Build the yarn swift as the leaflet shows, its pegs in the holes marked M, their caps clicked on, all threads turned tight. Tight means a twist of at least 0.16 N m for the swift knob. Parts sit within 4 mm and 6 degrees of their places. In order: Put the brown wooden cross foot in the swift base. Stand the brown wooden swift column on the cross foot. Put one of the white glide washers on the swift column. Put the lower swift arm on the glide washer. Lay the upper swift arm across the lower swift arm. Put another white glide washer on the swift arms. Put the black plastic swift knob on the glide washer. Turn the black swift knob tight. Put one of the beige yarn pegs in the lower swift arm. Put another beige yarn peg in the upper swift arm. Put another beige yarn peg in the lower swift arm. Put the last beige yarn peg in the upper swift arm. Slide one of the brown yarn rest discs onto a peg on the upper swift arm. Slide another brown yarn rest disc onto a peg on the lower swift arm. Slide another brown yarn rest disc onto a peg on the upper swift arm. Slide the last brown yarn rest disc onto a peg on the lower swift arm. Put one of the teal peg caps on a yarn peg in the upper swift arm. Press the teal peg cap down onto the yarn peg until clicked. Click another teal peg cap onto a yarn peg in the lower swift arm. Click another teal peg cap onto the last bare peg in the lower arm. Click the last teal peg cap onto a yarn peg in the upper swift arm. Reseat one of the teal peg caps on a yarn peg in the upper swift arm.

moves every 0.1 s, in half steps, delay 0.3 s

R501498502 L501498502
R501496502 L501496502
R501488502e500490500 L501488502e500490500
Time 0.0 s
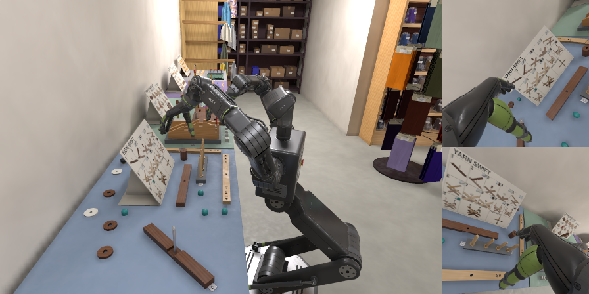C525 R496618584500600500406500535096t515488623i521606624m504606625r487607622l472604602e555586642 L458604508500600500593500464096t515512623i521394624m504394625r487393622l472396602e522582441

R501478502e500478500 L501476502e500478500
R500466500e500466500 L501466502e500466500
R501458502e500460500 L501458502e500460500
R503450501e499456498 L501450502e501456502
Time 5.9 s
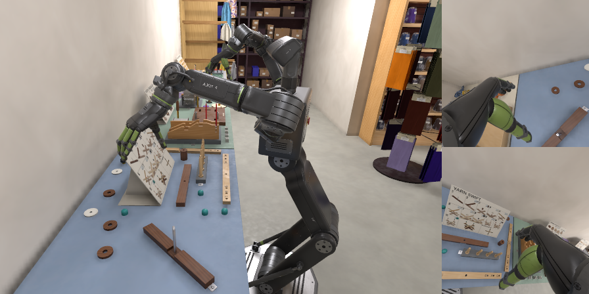C525 R496566584500600500406500535096t515488623i521606624m504606625r487607622l472604602e555534642 L444586430500600500586500551096t515512623i521394624m504394625r487393622l472396602e537554418

hold
Li501500500r500511501l500502501
Li502500500m501500500r500542494l502524507
Li502500500m502500500r502564467l506554496
Lr503552448l507561468
Lr502524456l504538454
Ll502512463
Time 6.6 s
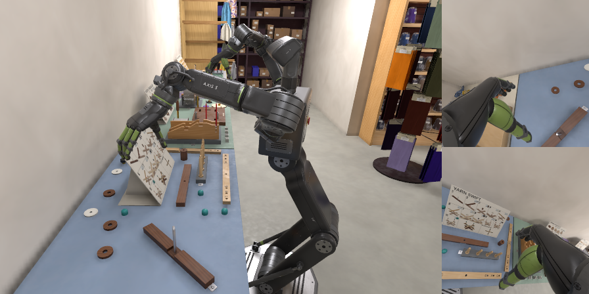C525 R496566584500600500406500535096t515488623i521606624m504606625r487607622l472604602e555534642 L444586430500600500586500551096t515512623i522395624m505394625r487422620l473410608e537554418

Lr500500495l500500483
Lr500499495l501500494
Lr500499496e493516492
Le483540482
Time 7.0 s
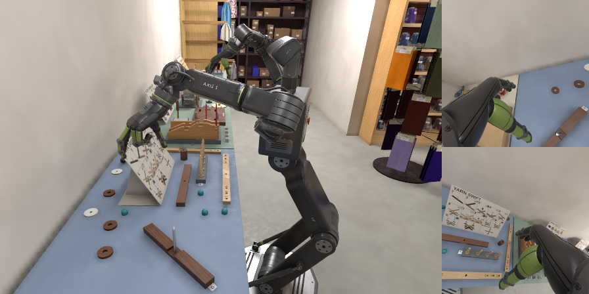C525 R496566584500600500406500535096t515488623i521606624m504606625r487607622l472604602e555534642 L444586430500600500586500551096t515512623i523394624m506394625r490461570l478461563e537554418

Le474556479
Le471560483
Le466560486
L503496501500500500500e474544492
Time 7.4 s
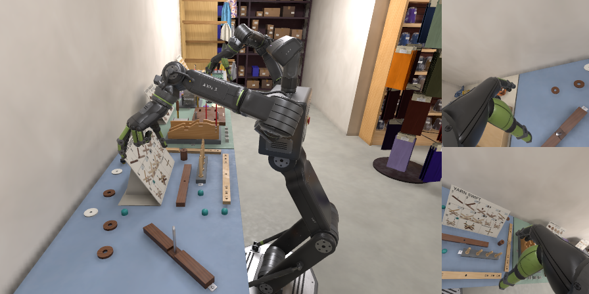C525 R496566584500600500406500535096t515488623i521606624m504606625r487607622l472604602e555534642 L445586430500600500586500551096t515512623i523394624m506394625r490460567l479461559e534561415

hold
hold
L503496503
hold
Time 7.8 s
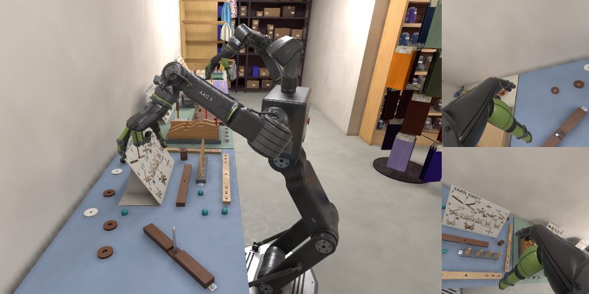C525 R496566584500600500406500535096t515488623i521606624m504606625r487607622l472604602e555534642 L444586430500600500586500551096t515512623i523394624m506394625r490460567l479461559e529570414

hold
Le493512498
Le480532496
Le472544497
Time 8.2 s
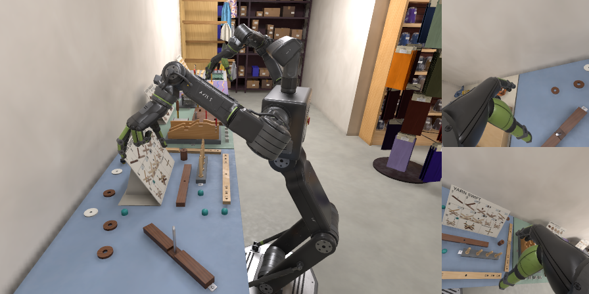C525 R496566584500600500406500535096t515488623i521606624m504606625r487607622l472604602e555534642 L444586430500600500586500551096t515512623i523394624m506394625r490460567l479461559e529569414

Le470544500
Le473534503
Le477532501
Le480526503
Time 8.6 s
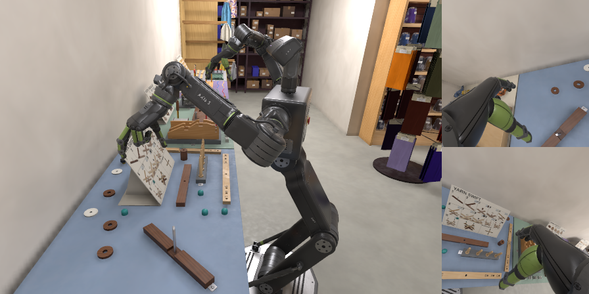C525 R496566584500600500406500535096t515488623i521606624m504606625r487607622l472604602e555534642 L444586430500600500586500551096t515512623i523394624m506394625r490460567l479461559e524577413

hold
L503498501e487514500
Le484516501
Lt500499500i501501500m500501500
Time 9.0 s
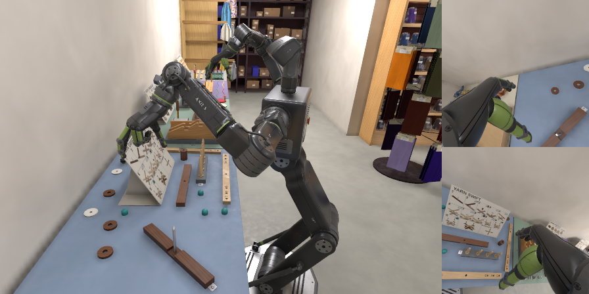C525 R496566584500600500406500535096t515488623i521606624m504606625r487607622l472604602e555534642 L444586430500600500586500551096t515512623i523394624m506394625r490460567l479461559e520582414

L499508515498502501500t500488501i501515501m500512500
L493524536498504501500i500515501
L484542558500508500500t500486501i500513500m500512500
L478556577500510500500t500489500i500511500m500512500
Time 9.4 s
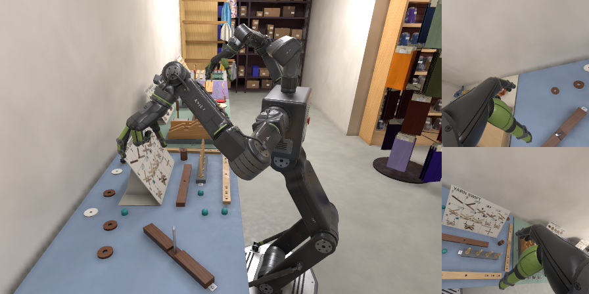C525 R496566584500600500406500535096t515488623i521606624m504606625r487607622l472604602e555534642 L444586430500600500586500551096t515512623i524396625m506395625r490460567l479461559e518584414

L474566589500512500500t500489500i500505500m500512500
L473568594500512500500t500494500i500505500m500505500
L475568593500512500500t500499500i500501500
L477568593501514502500t500491500i500506500m500504500r500500498l500500499
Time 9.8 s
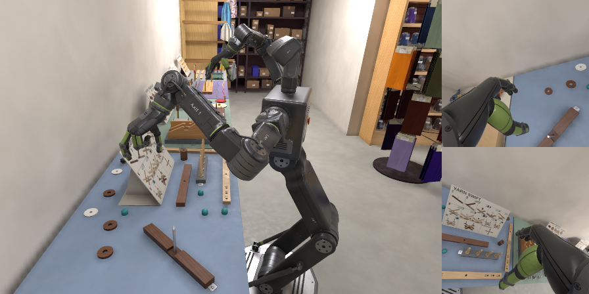C525 R496566584500600500406500535096t515488623i521606624m504606625r487607622l472604602e555534642 L440597444500600499589500546067t515495624i524415625m506412625r490460567l479461559e514586416

L481570593501514502500t499500500i500501500m500501500r500500499l500499500e455520524
L486570596501512502500t500490499i500505500m500506499r500500498l500500499e454522526
L493568596501512502500t500502500i500498500m501500500r500500501l500500501e453524531
L499570596500514500500
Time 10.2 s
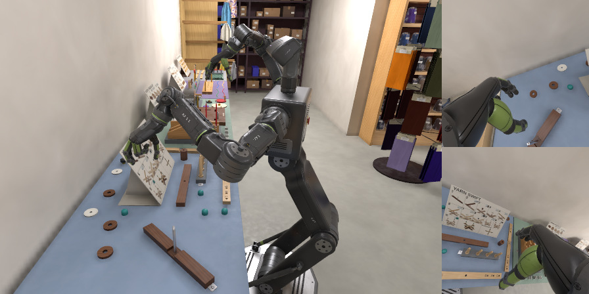C525 R496566584500600500406500535096t515488623i521606624m504606625r487607622l472604602e555534642 L434612464500600499593500537054t515487625i524419625m506417625r490460566l479461559e504591420

L507570595502514499500r500500501
L514570595502512499500i500499500
L522570594500512500500t500501500
L528568594501512502500
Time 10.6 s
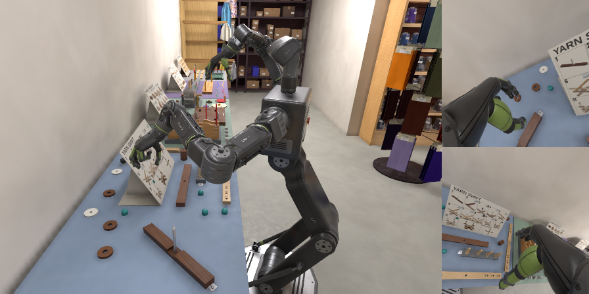C525 R496566584500600500407500535096t515488623i521606624m504606625r487607622l472604602e555534642 L432628484500600499596500528054t515487624i524418625m507418625r490460566l478461559e494597428

L534566592501512502500
L539566590500512500500
L544566591500512500500e470544559
L546566590500512500500
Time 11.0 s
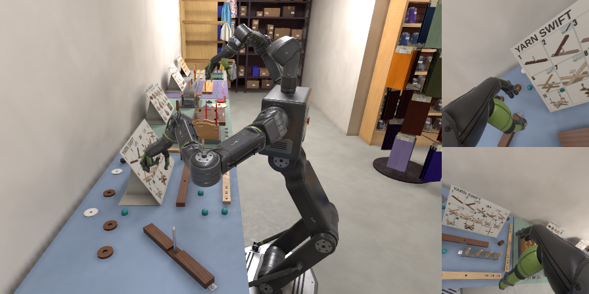C525 R496566584500600500406500535096t515488623i521606624m504606625r487607622l472604602e555534641 L436644504500600500598500519056t515488625i524418625m507418625r490460566l478461560e486607439

L545564588500512500500
L545564588500512500500
L542560581503512501500
L537552570503510501500e494536557
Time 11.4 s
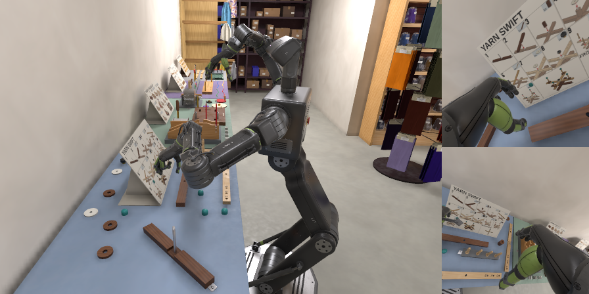C525 R496566584500600500406500535096t515488623i521606624m504606625r487607622l472604602e555534641 L445659524500600499599500510056t515488625i524418625m507418625r490460566l478461560e480618452

L528544550500508500500
L515540526
L507530508
hold
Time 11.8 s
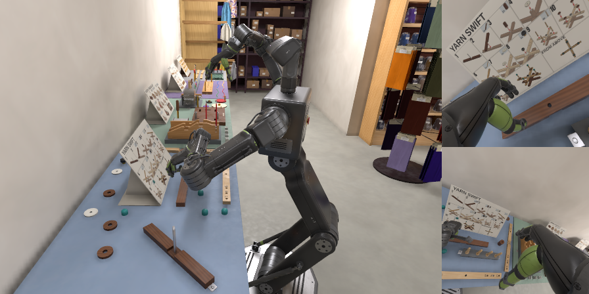C525 R496566584500600500406500535096t515488623i521606624m504606625r487607622l472604602e555534641 L453672540500600500600500502056t515488625i524418625m507418625r490460566l478461560e478626465

L502500499
hold
hold
hold
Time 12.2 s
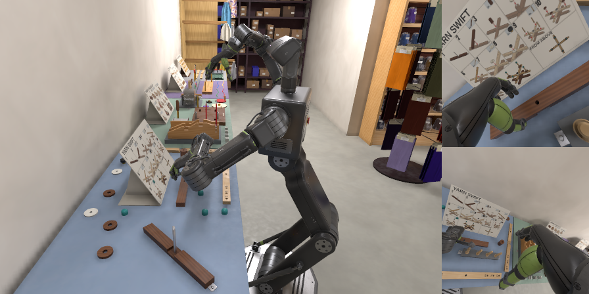C525 R496566584500600500406500535096t515488623i521606624m504606625r487607622l472604602e555534641 L455677542500600500600500501056t515488625i524418625m507418625r490460566l478461560e479628466

hold
L501498497
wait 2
L502502499
L503518497
L502534495
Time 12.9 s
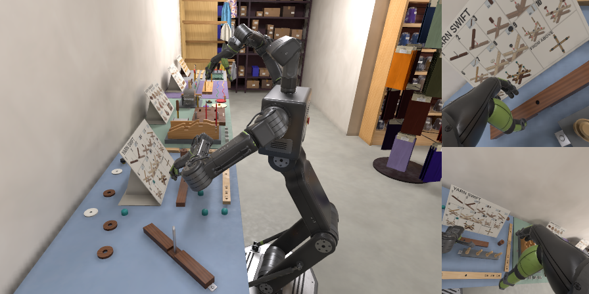C525 R496566584500600500406500535096t515488623i521606624m504606625r487607622l472604602e555534641 L454677542500600500600500501056t515488625i524418625m507418625r490460566l478461560e479628465

L502544495
L503544497
L502536499
L502526499
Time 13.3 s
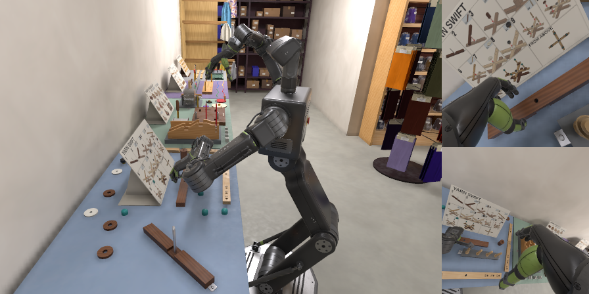C525 R496566584500600500406500535096t515488623i521606624m504606625r487607622l472604602e555534641 L455682541500600500600500501056t515488625i524418625m507418625r490460566l478461560e481631465

L502512499
L502502499
hold
L502498499500498500500
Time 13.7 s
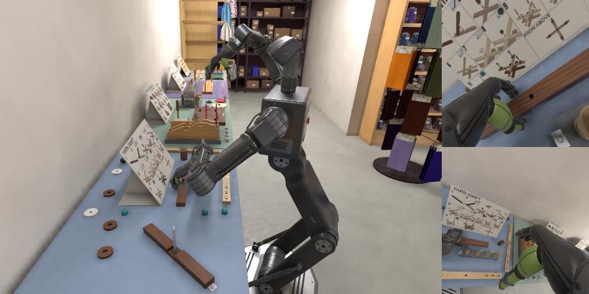C525 R496566584500600500406500535096t515488623i521606624m504606625r487607622l472604602e555534641 L455690541500600500600500501056t515488625i524418625m507418625r490460566l478461560e483633465

hold
hold
Lt500495500i500505500m499505500
hold
Lt500495500i500505500m500505500
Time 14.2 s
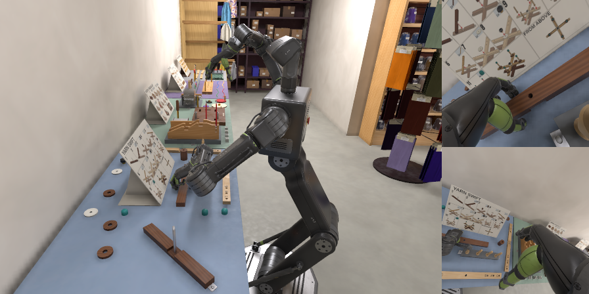C525 R496566584500600500406500535096t515488623i521606624m504606625r487607622l472604602e555534641 L455690541500600500600500502056t515488625i524418625m507418625r490460566l478461560e483633465

Lt500496500i500505500m500505500
Lt500496500i500505500m500505500
Lt500496500i500505500m500505500
Lt500496500i500505500m500505500
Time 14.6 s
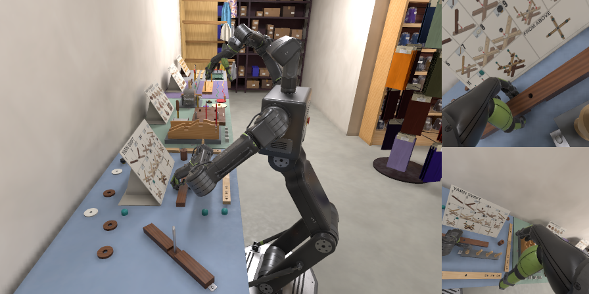C525 R496566584500600500406500535096t515488623i521606624m504606625r487607622l472604602e555534641 L455690541500600500600500502045t515483625i524424625m506424625r490460566l478461560e483633465

Lt500496500i500505500m500505500
Lt501492498i499504499m500504498
Lt502476493i499510497m500510496r500500497l501499498
Lt504461486i498517495m499517493
Lt504459484i498520494m499519492r500500497l501500497
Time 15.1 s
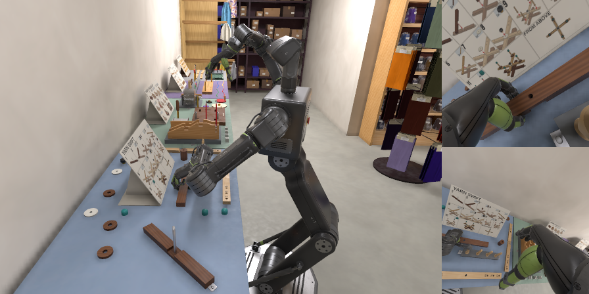C525 R496566584500600500406500535096t515488623i521606624m504606625r487607622l472604602e555534641 L455690541500600500600500502036t515480624i524429625m506429625r490460566l478461560e483633465

Lt504459484i497522494m499521492r500500497l500500498
Lr500500497l500500498
Lr500500497l500500498
Lt505459483r500500497l501499498
hold
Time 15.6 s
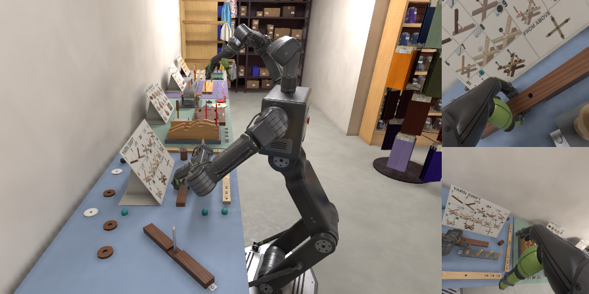C525 R496566584500600500406500535096t515488623i521606624m504606625r487607622l472604602e555534641 L455690541500600500600500502034t515478624i523429625m506429625r490460562l479460556e483633465

Lr500503504l502502504
Lr500500508l501500507
Lr500500509l501500507
Lr499499509l500499508
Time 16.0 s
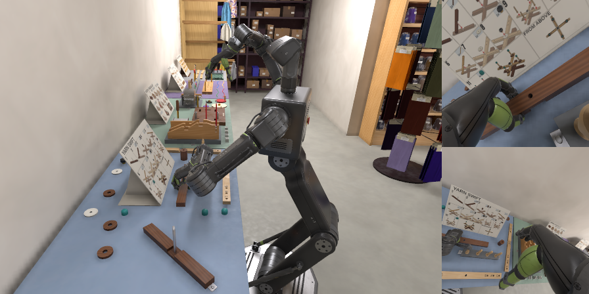C525 R496566584500600500406500535096t515488623i521606624m504606625r487607622l472604602e555534641 L455690541500600500600500502034t515478624i523430625m506429625r490461560l479460555e483633465

Lr499499508l500499508
Lr500500507l500498508
Lr500500506l500497508
Lr500501505l500497508
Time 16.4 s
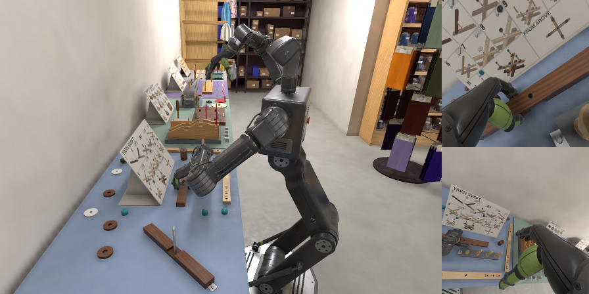C525 R496566584500600500406500535096t515488623i521606624m504606625r487607622l472604602e555534641 L455690541500600500600500502034t515478624i523429625m506429625r490461572l479461565e483633465

Lr500501505l500497507
hold
hold
L502472499e489484499
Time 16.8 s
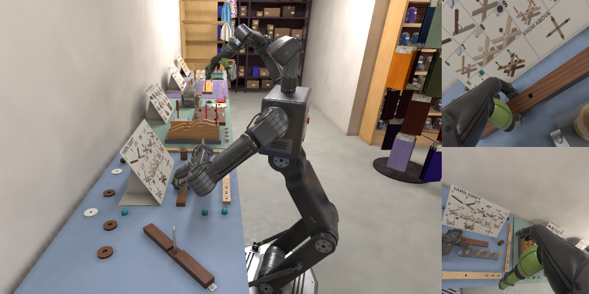C525 R496566584500600500406500535096t515488623i521606624m504606625r487607622l472604602e555534641 L455690541500600500600500502034t515478624i523429625m506429625r490461580l479457575e483633465

L501446496
L490426478501506502500
L480424454502510499500
L468440426502516499500
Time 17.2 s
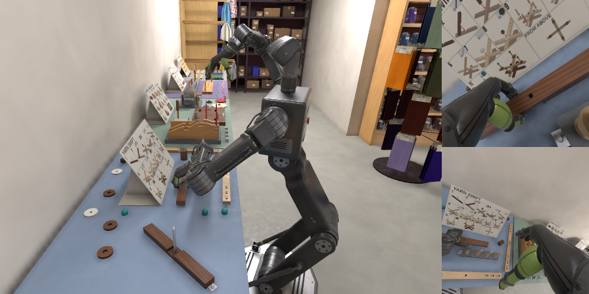C525 R496566584500600500406500535096t515488623i521606624m504606625r487607622l472604602e555534641 L455685541500600500600500502034t515478624i523429626m506429625r490461582l479456577e481630464

L459460406502520499500
L456472397502522499500e541430393
L454474397504522499500e548428401
L459474398504522499500e557434413
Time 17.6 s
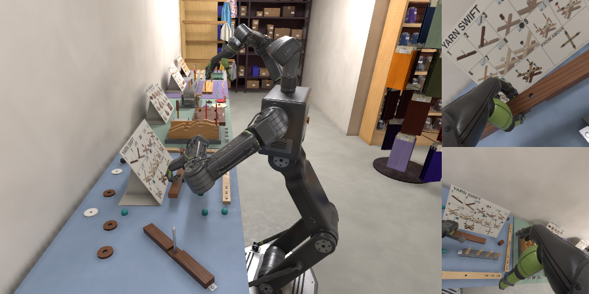C525 R496566584500600500406500535096t515488623i521606624m504606625r487607622l472604602e555534642 L448673526500600500600500491034t515478624i523429626m506429625r490461582l479456577e484619447

L462472397503522501500e561436424
L470472394503522501500
L480472393504524499500
L491470389504524499500
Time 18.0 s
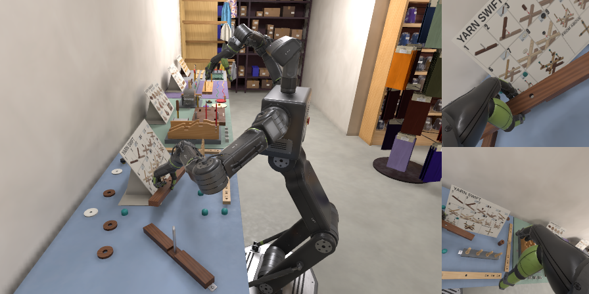C525 R496566584500600500406500535096t515488623i521606624m504606625r487607622l472604602e555534641 L438668504501600502597500474034t515478624i523429626m506429625r490461582l479456577e496605428

L500470390502524499500
L511472390502524499500
L520472392502524499500
L529472393502524499500
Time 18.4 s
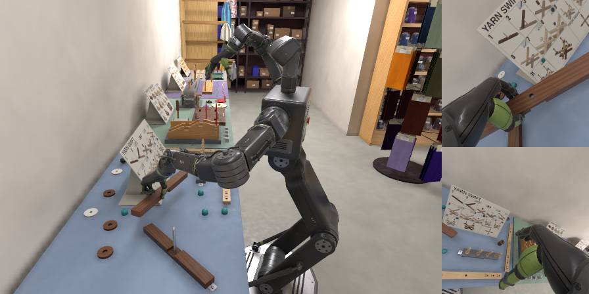C525 R496566584500600500406500535096t515488623i521606624m504606625r487607622l472604602e555534642 L436662479502600504591500458034t515478624i523429626m506429625r490461582l479456577e510592417

L534470397504524499500
L538470400503524497500e555476487
L537472405504524499500e547490490
L534476414504522499500e533500493
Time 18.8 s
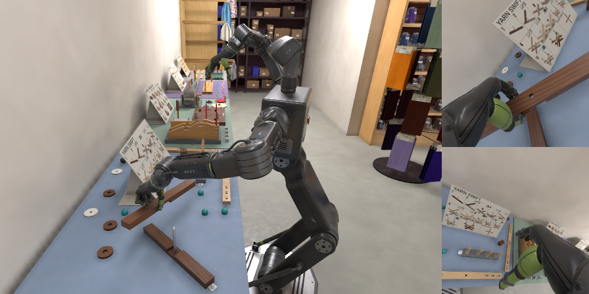C525 R496566584500600500406500535096t515488623i521606624m504606625r487607622l472604602e555534642 L441657456503600504582500443034t515478624i523429626m506429625r490461582l479456577e524582413

L528480429502518499500
L519500456499512498500
L510518480
L503514497
